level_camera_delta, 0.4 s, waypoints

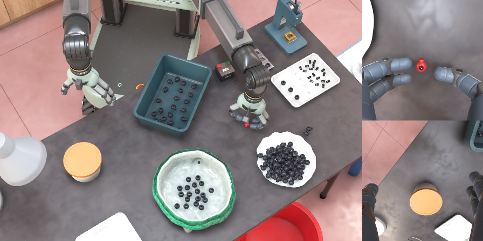R -263 1487 913, 0 100 0, 98 0 -20, 126, tips 0 -75 146, 12 74 147, -12 74 147. L 235 1682 931, -3 100 -8, -92 0 38, 28, tips 0 23 130, 12 -22 131, -12 -22 131. Camera 2423, 1 87 49, 100 -1 0

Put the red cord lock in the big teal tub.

R500500500 L503499502510458498501t500500501i500500500m500499500
